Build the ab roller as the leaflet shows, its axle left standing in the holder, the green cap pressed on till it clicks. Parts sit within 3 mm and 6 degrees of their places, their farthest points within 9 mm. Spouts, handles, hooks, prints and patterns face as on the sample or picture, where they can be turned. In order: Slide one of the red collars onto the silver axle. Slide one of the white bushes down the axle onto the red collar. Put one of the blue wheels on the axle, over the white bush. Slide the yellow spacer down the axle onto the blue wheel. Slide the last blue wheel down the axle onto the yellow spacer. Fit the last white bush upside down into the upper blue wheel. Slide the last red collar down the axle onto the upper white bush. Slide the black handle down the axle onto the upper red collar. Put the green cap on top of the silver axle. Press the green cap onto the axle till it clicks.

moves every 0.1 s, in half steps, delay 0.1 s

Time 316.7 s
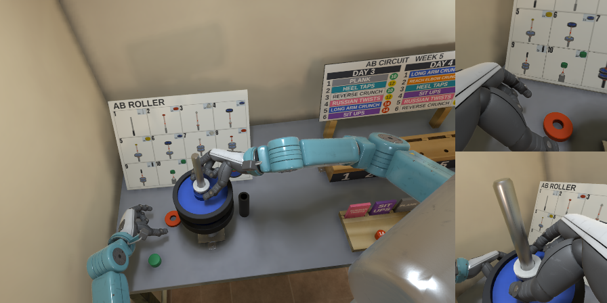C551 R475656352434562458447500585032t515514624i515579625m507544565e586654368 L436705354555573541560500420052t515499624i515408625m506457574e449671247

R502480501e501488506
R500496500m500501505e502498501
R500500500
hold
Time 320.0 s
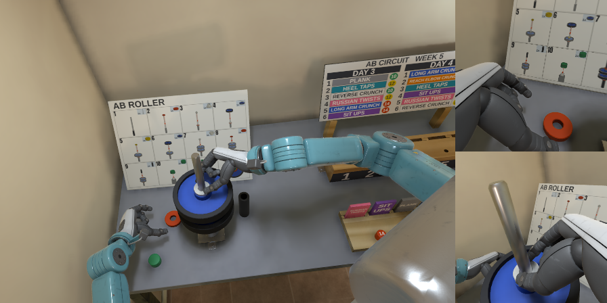C551 R476657353433561458447499585010t512529624i515564626m506544574e589654369 L436705354555573541560500420052t515499624i515408625m506457574e449672247

Rt496493500i498506500 L526536518t500495500
R500500500t498495500i500500499 L530538521t500496500i500505500
L527536521t500496500i500505500
R502500501t501498500i501498500 L522532518t500496500i500505500
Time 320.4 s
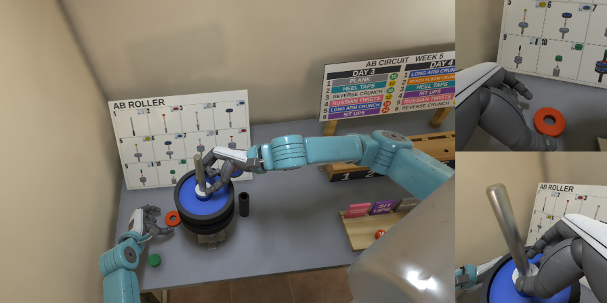C551 R476657353433562458447500585019t510523624i514569625m506544574e588653369 L442712358555573541560500420043t515493624i515415625m506457574e453675251

R513496509t503501500 L518524513t500496500i500505500
R532488520t504503500 L511516508t500496500i500505500
R558488536t504504500 L507508505t500496500i500505500
R578492549 Lt500496500i500505500
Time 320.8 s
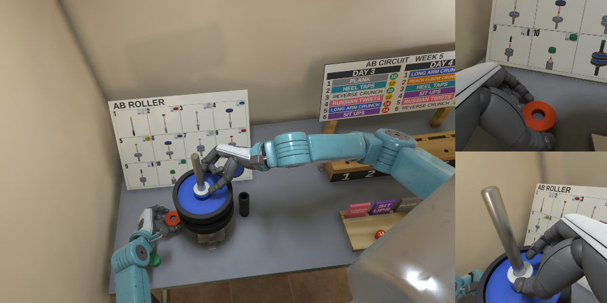C551 R481655356433562458447500585018t513523624i515568626m506544574e595653371 L445716361555573541560500420035t515489624i515421625m506457574e455676253

R586506555e600488511 Lt500496500i500505500
R584518554e600490504 Lt500501500i500501500
R571522542e584494498 Lt500493499i500507499m500500499
R552516531 Lt501486498i502514497m500500497
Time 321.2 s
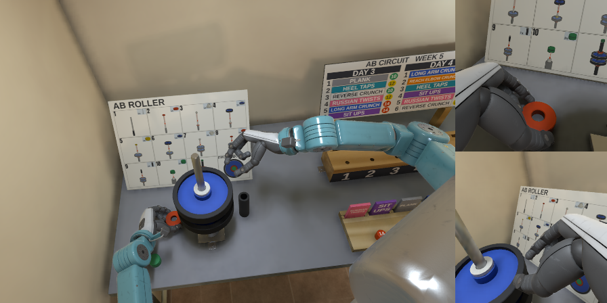C551 R499657367433562458447500585016t515525624i515568626m506544574e615651372 L445716361555573541560500420033t515488624i515423626m506457574e455676253

R526508518 Lt501481497i502518496
R508502506 Lm500500497
Lt501481497i502519496m500500497
Lm500500497
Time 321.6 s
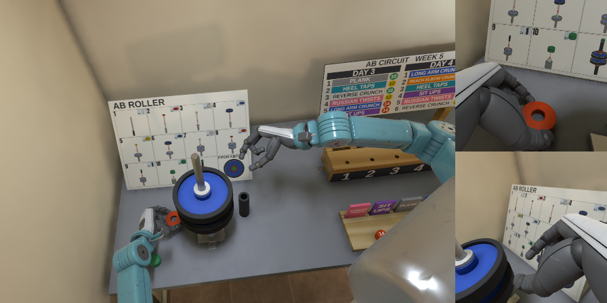C551 R504659370433562458447500585016t515525624i515568626m506544574e620650372 L445717361555573541560500420030t516486624i515425625m506456570e455676253

L498496499m500500497
L495472494500498500500m500500497
L489442488500496500500
L484418477500496500500t501481497m500500497
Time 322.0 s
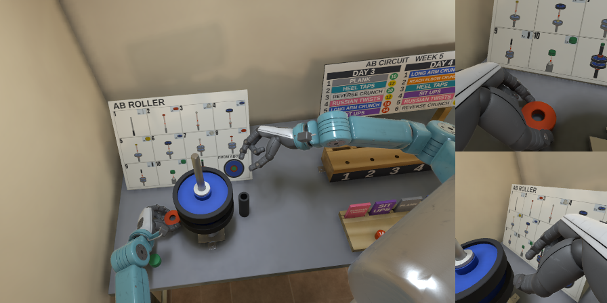C551 R504659371433562458447500585016t515525624i515568626m506544574e619650372 L444711360554573542561500421030t515486624i516425625m506456567e453675250

L483404471500496500500
L486398468
L491398467500498500500m500499498
L496396468500496500500
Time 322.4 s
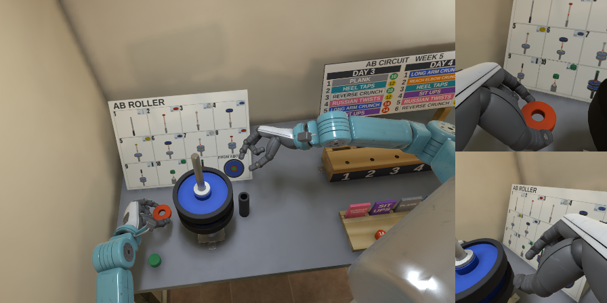C551 R504659370433562458447500585016t515525624i515568626m506544574e619650372 L441689353553573543563500422030t515486624i516425625m506456564e446669243

L500396468501496498500
L506398470501496498500e474460482
L511396474500494500500e475458487
L517396475498494499500
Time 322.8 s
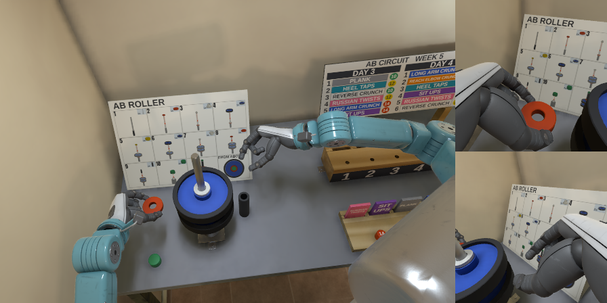C551 R504659370433562458447500585016t515525624i515568626m506544574e619650372 L441670347551573545566501425030t515486624i516425625m506455563e442663240

L523398477498492499500
L529400479500492500500
L536400484500490500500
L545402488501490498500
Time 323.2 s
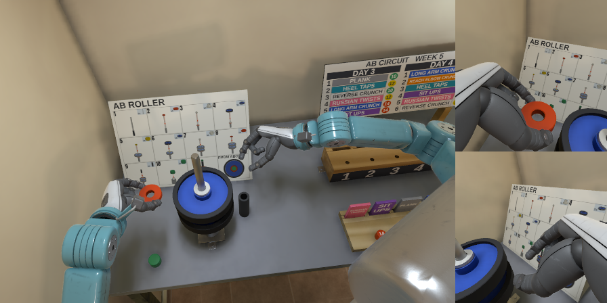C551 R504659370433562458447500585016t515525624i515568626m506544574e619650372 L448645342548573549571500430030t515486624i516425625m506455563e437653241

L553406493501490498500
L560414498500490500500
L567422502500490500500t502481497
L561440506500492500500
